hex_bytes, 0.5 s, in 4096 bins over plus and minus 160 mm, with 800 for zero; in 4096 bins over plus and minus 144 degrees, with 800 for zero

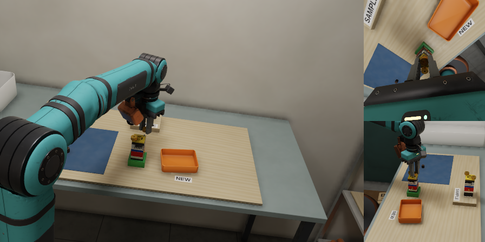R -34 680 1005, 0 100 0, 78 0 -63, 20. Camera 1652, 7 53 84, 99 -13 0

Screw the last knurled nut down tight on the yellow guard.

7F87EE897800800800FFF
